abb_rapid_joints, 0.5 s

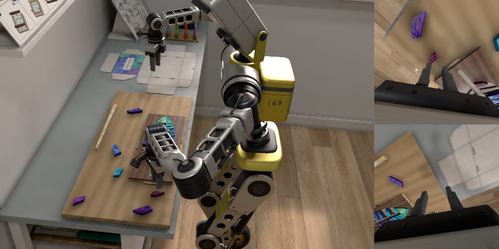R joints 102 80 -105 106 92 -87 -137, 389 -402 169, 0 0 -100, -29 -96 0, 45. L joints 76 65 -99 131 -108 78 -81, 309 230 72, 0 0 -100, 52 -86 0, 27. Torso joints 429. Base. Camera 180 1257 1097, 3 -80 -60, -100 -6 3
T_ROB_R: MoveAbsJ [102.2,79.5,-104.6,106.0,91.5,-86.8,-137.1], vmax, fine, tool0;
T_ROB_R: g_MoveTo 45.2;
T_ROB_L: MoveAbsJ [76.5,65.0,-98.7,131.0,-108.2,78.4,-80.6], vmax, fine, tool0;
T_ROB_L: g_MoveTo 26.9;
Set_torso [428.9];
Set_base [0.0,0.0,0.0];

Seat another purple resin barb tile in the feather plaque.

T_ROB_L: MoveAbsJ [74.5,66.5,-100.0,129.5,-110.9,75.9,-85.3], vmax, fine, tool0;
Set_base [-0.1,0.0,0.0];
